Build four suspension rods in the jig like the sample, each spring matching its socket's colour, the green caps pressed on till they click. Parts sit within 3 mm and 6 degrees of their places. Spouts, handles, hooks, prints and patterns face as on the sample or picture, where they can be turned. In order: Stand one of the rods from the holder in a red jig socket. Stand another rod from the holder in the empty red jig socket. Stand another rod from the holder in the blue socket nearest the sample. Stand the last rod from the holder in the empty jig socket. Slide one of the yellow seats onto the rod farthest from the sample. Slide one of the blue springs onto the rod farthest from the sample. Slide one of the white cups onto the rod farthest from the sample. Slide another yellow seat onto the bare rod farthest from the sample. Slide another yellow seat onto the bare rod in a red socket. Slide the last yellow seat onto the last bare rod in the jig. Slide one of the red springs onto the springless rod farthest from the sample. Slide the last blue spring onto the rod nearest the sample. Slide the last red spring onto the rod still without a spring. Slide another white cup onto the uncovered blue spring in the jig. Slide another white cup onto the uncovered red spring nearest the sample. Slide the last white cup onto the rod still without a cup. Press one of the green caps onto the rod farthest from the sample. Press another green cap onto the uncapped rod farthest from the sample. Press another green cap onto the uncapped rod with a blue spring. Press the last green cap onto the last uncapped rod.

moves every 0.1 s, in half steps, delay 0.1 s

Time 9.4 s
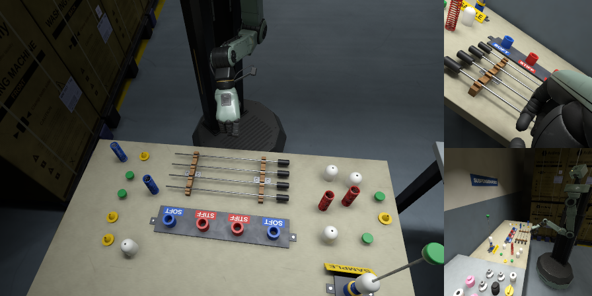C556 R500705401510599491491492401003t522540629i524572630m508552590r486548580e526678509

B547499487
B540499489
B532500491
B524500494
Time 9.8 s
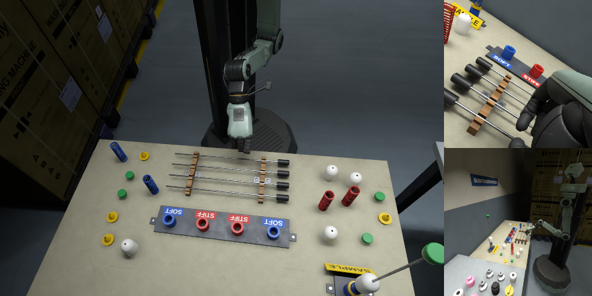C556 R509705385509599491487492401003t522540629i524572630m508552590r486548580e537678494

B515500496
hold
hold
hold
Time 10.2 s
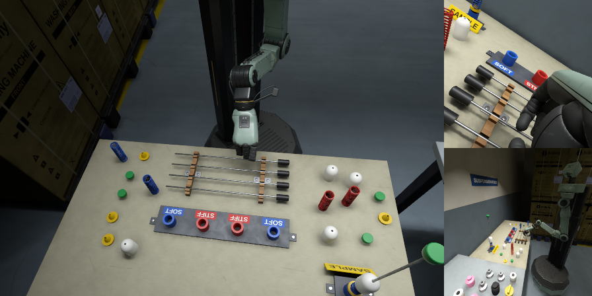C556 R511705381509599491486492401003t522540629i524572630m508552590r486548580e540678491

hold
hold
R505520495
R509538493
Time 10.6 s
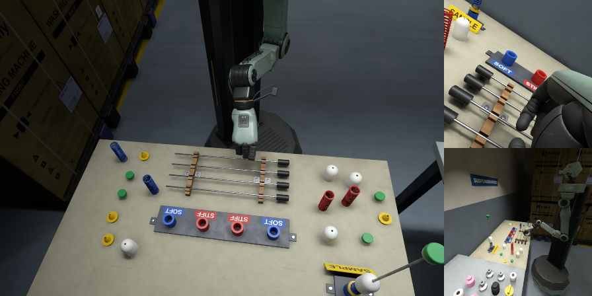C556 R511705381509599490486492401003t522540629i524572630m508552590r486548580e540678491

R509546495
R507544495
R504538497
R500530500
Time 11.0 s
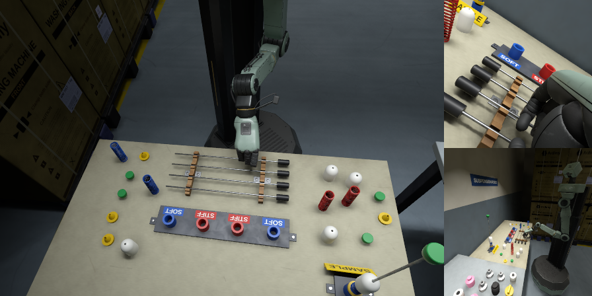C556 R513715380509599491486492401003t522540629i524572630m508552590r486548580e540677493

R500516500
hold
hold
R501500504
